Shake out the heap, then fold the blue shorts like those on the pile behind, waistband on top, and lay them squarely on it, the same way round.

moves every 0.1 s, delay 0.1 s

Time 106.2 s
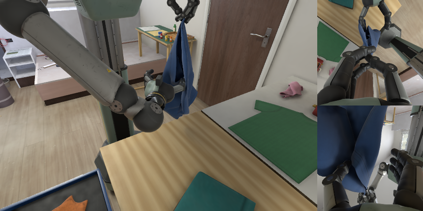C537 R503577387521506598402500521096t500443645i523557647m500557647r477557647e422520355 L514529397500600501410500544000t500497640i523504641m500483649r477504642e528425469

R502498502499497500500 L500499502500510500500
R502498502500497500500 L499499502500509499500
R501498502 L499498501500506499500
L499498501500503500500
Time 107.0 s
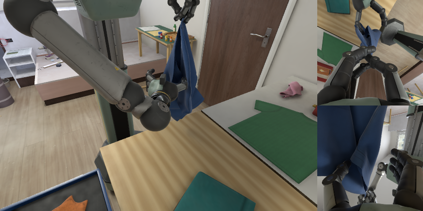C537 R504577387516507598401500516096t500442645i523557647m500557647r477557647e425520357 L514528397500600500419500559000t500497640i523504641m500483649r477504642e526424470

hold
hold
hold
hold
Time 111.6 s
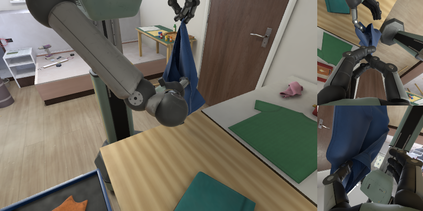C537 R505582380501530595413548486085t500448645i523552647m500551646r477551646e436516360 L514529397500600500419500559000t500497640i523504641m500483649r477504642e527424470

R503503499496493488500t500501500i500501500m500499500r500499500
R503503500496493488500t500506500i500498500m500496500r500496500
R503503500496493488500t500499500i500498500m500498500r500498500
R503502500496492488500t500503500i500495500m500496500r500496500
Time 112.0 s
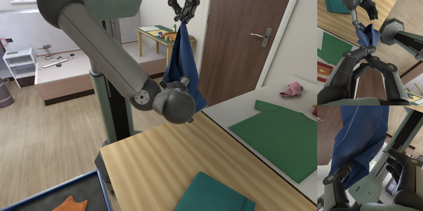C537 R507584379498537593426561474080t500450645i523551647m500548646r477548646e440517363 L514529397500600500419500559000t500497640i523504641m500483649r477504642e527424470

R503503501496493489500t500503500i500495500
R503502502496493489500t500502500i500499500m500498500r500498500
R502502503496493489500t500509500i500495500m500495500r500495500
R501502503497495491500t500501500i500497500m500497500r500497500
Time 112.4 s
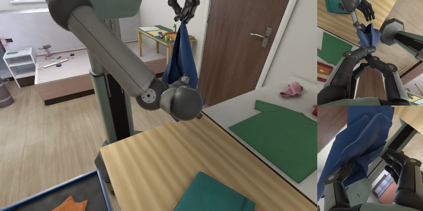C537 R508585379494542590441572463075t500452645i523546647m500545646r477545646e444519366 L514529397500600500419500559000t500497640i523504641m500483649r477504642e527424470

R500501505498496494500t500503500i500495500m500497500r500497500
R499501506498497496500t500503500i500496500m500497500r500497500
R499501506498497496500i500498500
R499501506499498497500t500510499i500496500m500495500r500495500
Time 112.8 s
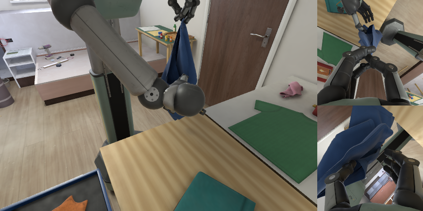C537 R509587380493546589450575457067t500456645i523541647m500541646r477541646e445519367 L514529397500600500419500559000t500497640i523504641m500483649r477504642e527424470

R499500506499498497500t500502500i500498500m500498500r500499500
R499500505t500503500i500498500m500498500r500498500
Rt500499500m500501500r500501500
Rt500499500
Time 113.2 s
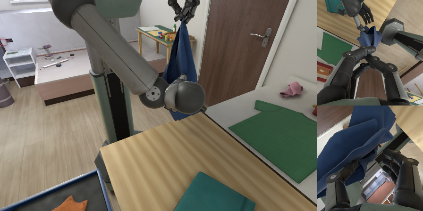C537 R509587382492547588454576455060t500460645i523539647m500538646r477538646e445518367 L514529397500600500419500559000t500497640i523504641m500483649r477504642e527424470

hold
hold
hold
R498499502
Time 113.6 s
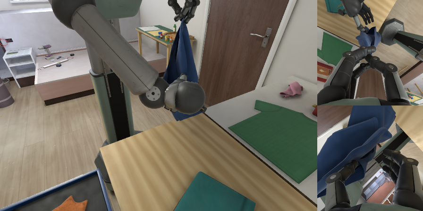C537 R509587382492547588453576455061t500460645i523539647m500539646r477539646e446518367 L514529397500600500419500559000t500497640i523504641m500483649r477504642e527424470

R497499502
hold
hold
hold
hold
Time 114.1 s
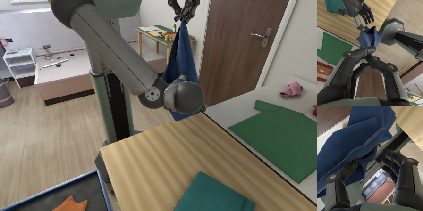C537 R509588382492547588453576455061t500460645i523539647m500539646r477539646e445518367 L514529397500600500419500559000t500497640i523504641m500483649r477504642e527424470

hold
hold
hold
hold
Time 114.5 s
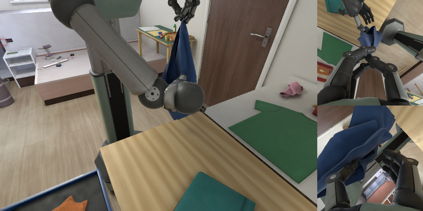C537 R509587382492547588453576455061t500460645i523539647m500539646r477539646e445518367 L514529397500600500419500559000t500497640i523504641m500483649r477504642e527424470

hold
hold
hold
hold
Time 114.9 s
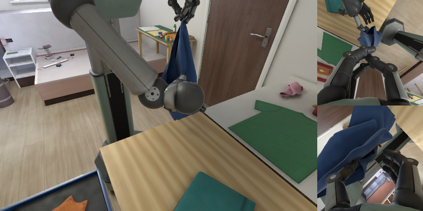C537 R509587382492547588453576455061t500460645i523539647m500539646r477539646e445518367 L514529397500600500419500559000t500497640i523504641m500483649r477504642e527424470

hold
hold
hold
hold
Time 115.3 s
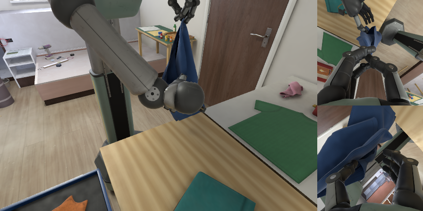C537 R509587382492547588453576455061t500460645i523539647m500539646r477539646e445518367 L514529397500600500419500559000t500497640i523504641m500483649r477504642e527424470

hold
hold
hold
hold
hold
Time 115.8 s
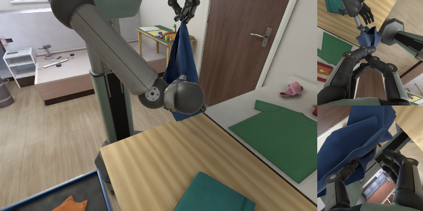C537 R509587382492547588453576455061t500460645i523539647m500539646r477539646e445518367 L514529397500600500419500559000t500497640i523504641m500483649r477504642e527424470

hold
hold
hold
hold
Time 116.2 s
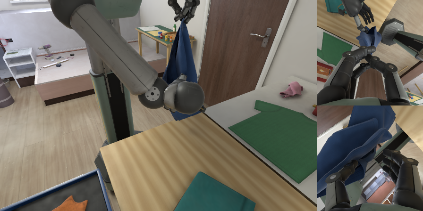C537 R509587382492547588453576455061t500460645i523539647m500539646r477539646e445518367 L514529397500600500419500559000t500497640i523504641m500483649r477504642e527424470

hold
hold
hold
hold
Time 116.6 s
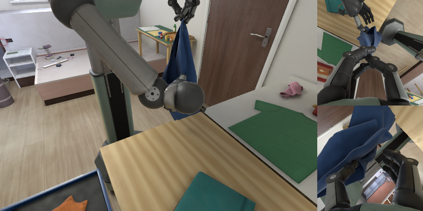C537 R509587382492547588453576455061t500460645i523539647m500539646r477539646e445518367 L514529397500600500419500559000t500497640i523504641m500483649r477504642e527424470

hold
hold
hold
hold
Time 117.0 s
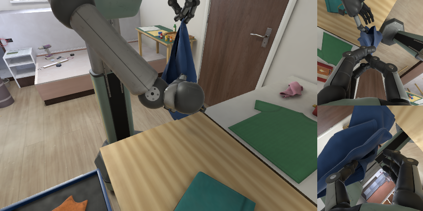C537 R509587382492547588453576455061t500460645i523539647m500539646r477539646e445518367 L514529397500600500419500559000t500497640i523504641m500483649r477504642e527424470

R498497501
R497495501 L499498501500499500500
R496494500501500500500
R495493499502500500500 L499499501500499500500
